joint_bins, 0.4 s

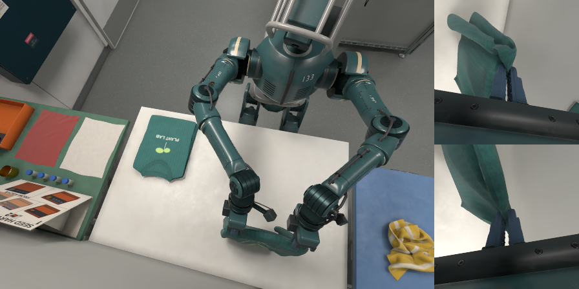R joints 114 11 -105 53 -86 71 -48, 685 -91 1180, 54 1 -84, 84 1 54, 7. L joints 114 11 -104 53 92 -73 -47, 682 91 1180, 53 1 -85, 85 1 53, 5. Torso joints 417. Base. Camera 672 -107 1886, -33 -14 -93, -23 97 -6

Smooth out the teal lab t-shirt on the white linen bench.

128 128 128 128 128 128 128 12 128 128 128 128 128 128 128 0 128 127 122 128
